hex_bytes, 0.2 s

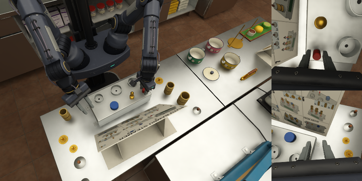R -180 720 318, 39 87 -31, -63 0 -78, 31. L 94 810 481, 0 100 -1, -52 0 85, 33. Base. Camera 918, 5 86 51, 100 -6 0

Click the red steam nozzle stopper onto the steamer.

800800800800800800B877FD7FD7F1800800800B3C800800800
